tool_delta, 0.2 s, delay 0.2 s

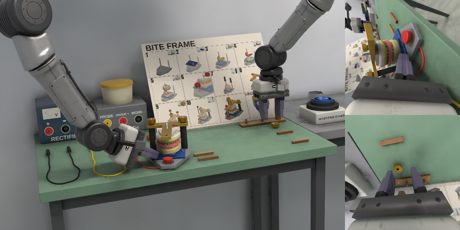R 276 436 1567, 0 100 0, -96 0 -27, 39. L -85 456 1312, 77 48 43, -41 88 -24, 0. Base. Camera 1337, -2 26 96, 100 6 0

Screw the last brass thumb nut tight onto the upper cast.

R499489509500500500500 L500503501499500500500 B500500500
